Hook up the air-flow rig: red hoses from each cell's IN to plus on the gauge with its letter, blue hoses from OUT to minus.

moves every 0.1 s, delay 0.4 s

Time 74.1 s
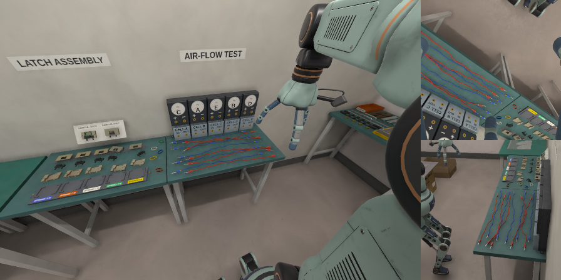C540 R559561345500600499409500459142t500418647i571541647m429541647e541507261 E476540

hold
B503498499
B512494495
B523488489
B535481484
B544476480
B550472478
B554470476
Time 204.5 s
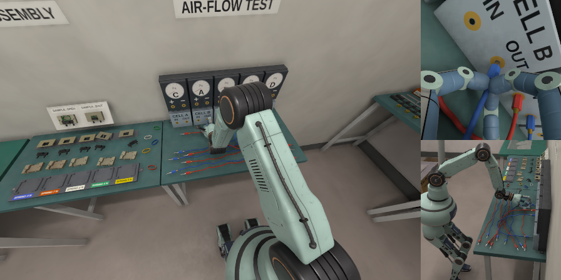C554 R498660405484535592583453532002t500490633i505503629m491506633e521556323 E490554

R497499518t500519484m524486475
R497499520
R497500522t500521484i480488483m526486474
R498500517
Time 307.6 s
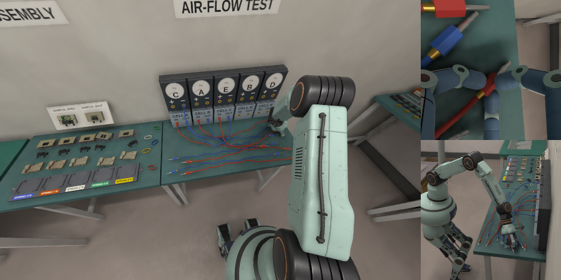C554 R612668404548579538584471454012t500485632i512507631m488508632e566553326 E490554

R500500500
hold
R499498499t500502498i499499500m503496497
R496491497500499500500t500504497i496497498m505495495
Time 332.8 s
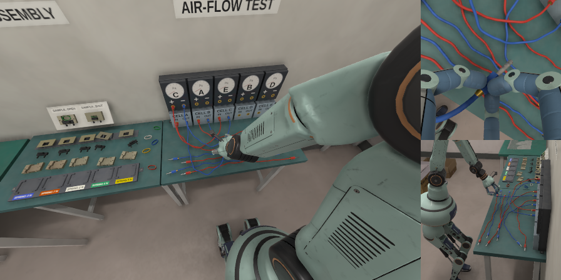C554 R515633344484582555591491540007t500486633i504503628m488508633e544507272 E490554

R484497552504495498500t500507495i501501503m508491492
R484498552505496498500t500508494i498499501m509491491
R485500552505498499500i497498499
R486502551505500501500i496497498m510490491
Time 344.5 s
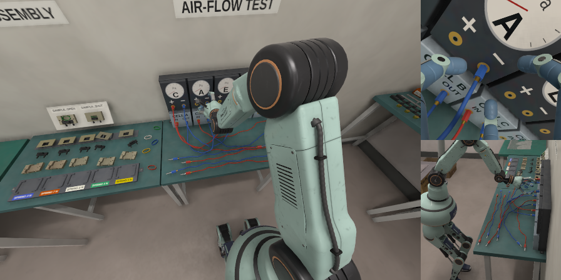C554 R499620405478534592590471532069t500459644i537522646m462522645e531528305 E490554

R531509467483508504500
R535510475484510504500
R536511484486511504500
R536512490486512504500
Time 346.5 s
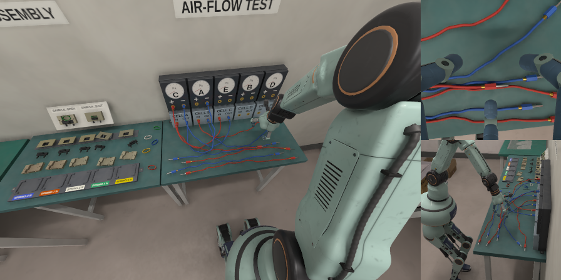C554 R570640376503593537591513460073t500456646i538522646m461522646e555517294 E490554

R499512501
hold
R500500500
hold
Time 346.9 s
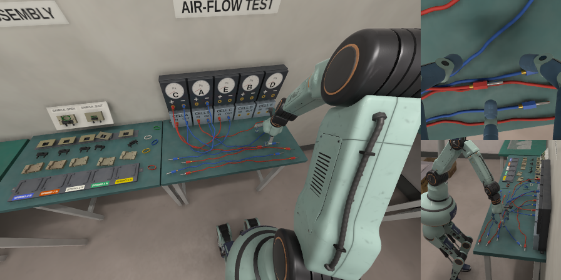C554 R576652374500597524586512451073t500456646i538522646m461522646e560525304 E490554

R499499499t500504496i494497493m506497493
R494494497501499500500t500510492i489493486m511494486
R489489495t500512487i490494487m510494487
R488487494504500501500t500511490i491494492m509495492
R489488494508502502500t500508493i491495497m509495497
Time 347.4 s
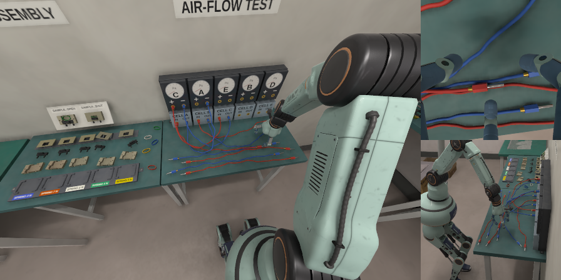C554 R576654375500597523586512451072t500456646i538522646m462522646e561527306 E490554

R491492495511505500500t500505498i494497500m506497500
R493494496512507498500t500503499i495497500m505497500
R493496496511508495500t500504500i497498500m503498500
R494497497509508493500t500506500
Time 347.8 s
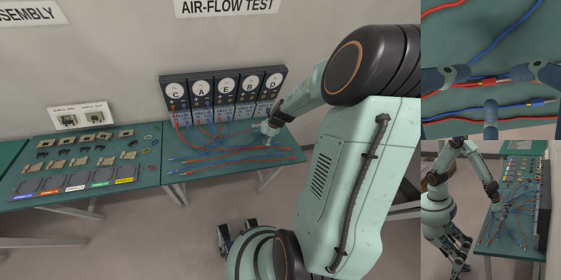C554 R572650373499596528586515452044t500469634i526515633m474515633e559523302 E490554

R494499498506507491500t500500499i496497498m505497498
R495502497504506489500t500503500i499500500m501499500
R496505497501507488500t500501499i497499499m502499499
R497505499499508487500t500502501i501501501m499501501
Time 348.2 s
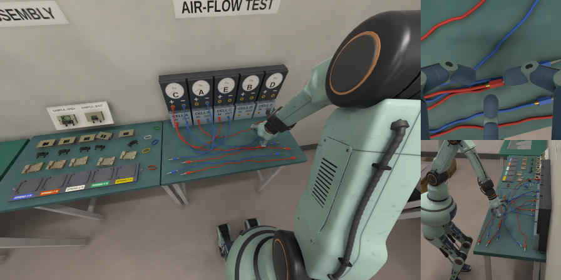C554 R568647372507590543582520446031t500475633i520511633m480512633e555519297 E490554

R498506500496509487500t500501500
R499506500495509487500
R499506501494510488500
R500506501492511490500
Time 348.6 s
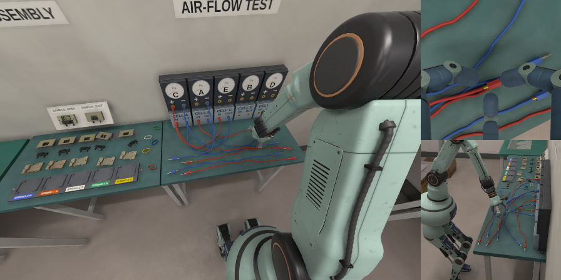C554 R567648371525585547579510439026t500478632i517510632m483510632e550520298 E490554

R500506501491511492500
R500506501491511494500
R500506501492511496500
R500506501493510498500
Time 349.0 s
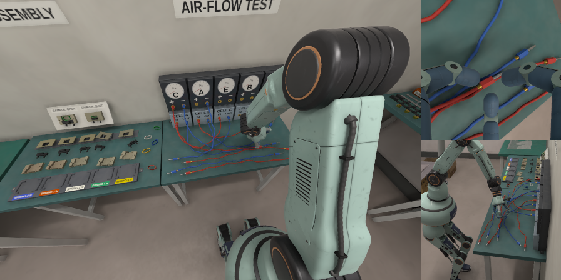C554 R567650371547581535569491428027t500478632i518511633m482511633e544525304 E490554

R501510501495507499500
R502514501496503499500
R502511501
hold
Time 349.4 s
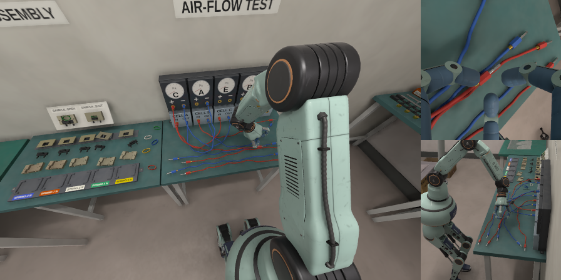C554 R567653371557581516556477420027t500478632i518511633m482511633e540531310 E490554

hold
hold
R503505496t500501500i498499499m501499499
R507510491500499499500t500503499i496497498m504497498
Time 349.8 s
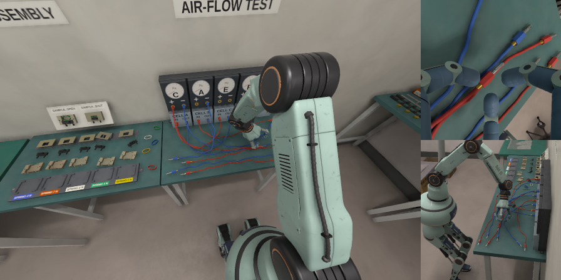C554 R568657372558581510552472419027t500478632i518511633m482511633e540537315 E490554

R509514489501499499500t500501500i498499499m502499499
R508516490502499499500t500503499i496498498m504498498
R506517492501499499500t500501500i499500500m500500501
R503516496i501501501m499500501
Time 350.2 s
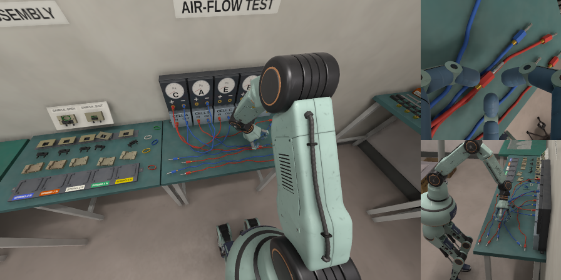C554 R569659370559580510552472419026t500479632i518511633m482511632e540537315 E490554

R502513499499500500500t500499501
R501509500499500500500i502501501
R500505500
hold
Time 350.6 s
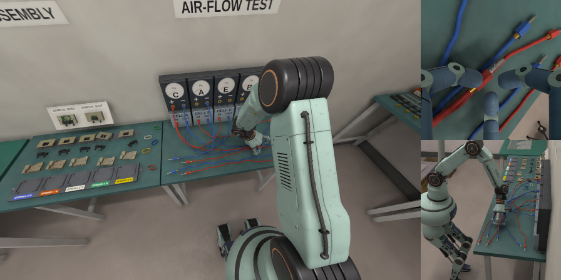C554 R572666366559580512553472420020t500481632i515509631m485509631e540539317 E490554

R500502499
Rt500503502i496497500m504498500
hold
Rt500503501
Rt500498501i496498500m504497500
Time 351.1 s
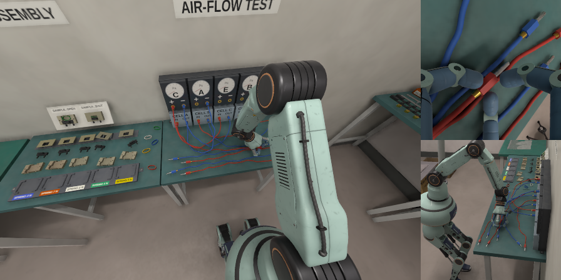C554 R572669367559580511553472420021t500482631i517510632m484509632e540542320 E490554

Ri496498500m505497499
Ri496498500m505497499
Ri496498500m506497499
Ri496498500m506497499
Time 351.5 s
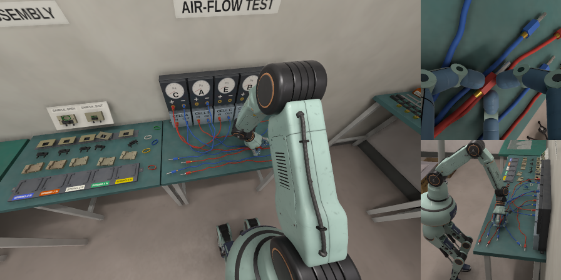C554 R572669367559580512553472420016t500484632i513507632m486509633e540542319 E490554

Rt500500501i499499499m503498497
Rt500503499i496498497m506497495
Rt500504499i495497497m507496495
hold
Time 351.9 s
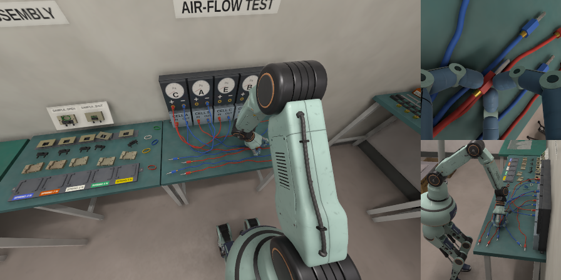C554 R572669367559580511553472420013t500482632i509506633m488507634e540542319 E490554

R500503499i497498498m507496495
hold
hold
R501500499
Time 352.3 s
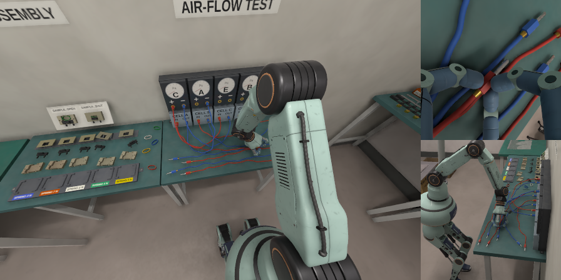C554 R572669367559580511553472420010t500483632i507504631m488507634e540542319 E490554

R501496498
R501491499
R500488500i499500501
R500492500i500500501m504496497
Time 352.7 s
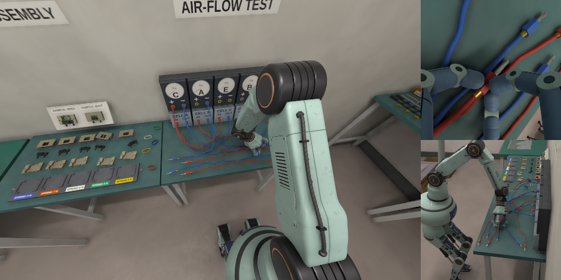C554 R572669367559580511553472420009t500483632i506503630m488508634e540542320 E490554

R500497500
R500499500
hold
R499500502
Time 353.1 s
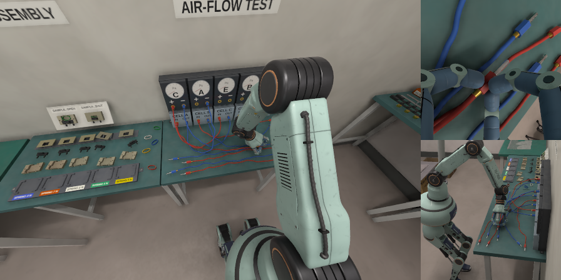C554 R572665366559580511553472420008t500483632i506503630m490507634e541540318 E490554

R496501511
R493501520
R492501525
R492501525
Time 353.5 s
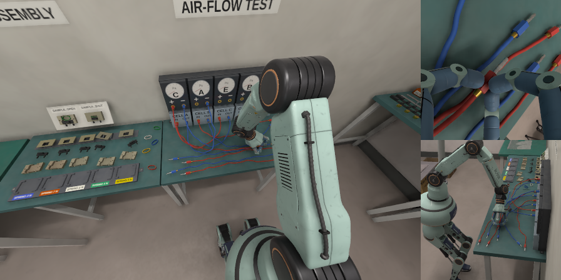C554 R572664366560580511553472420008t500483632i506503630m490507634e541539317 E490554

R491501525
R491501525499499500500
R491500526
R492502523
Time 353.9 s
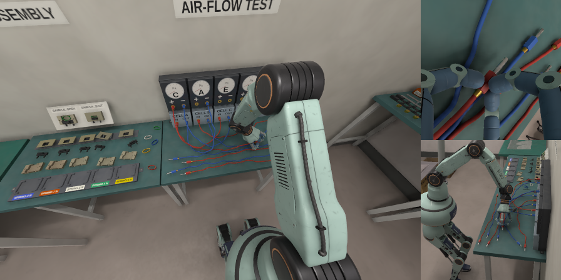C554 R570665375560579511553471420008t500483632i506503630m490507634e540542320 E490554

R495507514
R499510505t500502499m503497497
R500507500t500501500m501499499
Rt500499500i501501500m499501500
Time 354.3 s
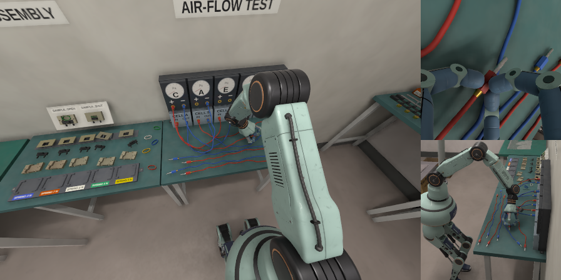C554 R566665386560580511553471421008t500483632i506503630m490507634e538548323 E490554

R500500500t500497500i503502500m497502500
Rt500494500i505503500m495503500
Rt500493500i511506501m491504499
Rt500498500i510506502m493503499
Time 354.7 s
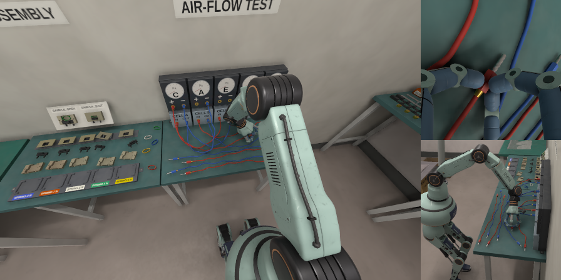C554 R565668388560580511553471421008t500483633i506503630m490507634e537552326 E490554

Rm496501499
hold
hold
Ri501501501
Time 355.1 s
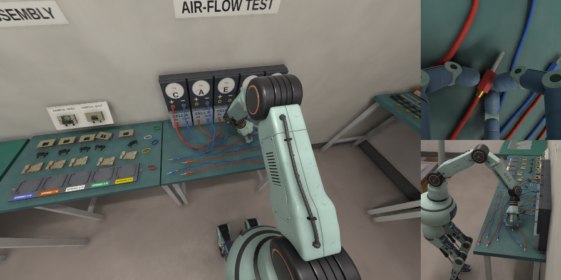C554 R565668388560580511554471421022t500477633i513507631m484510633e537552326 E490554

hold
R500499500
R500493500
R500487500
R496485504
R492487507
R491487509
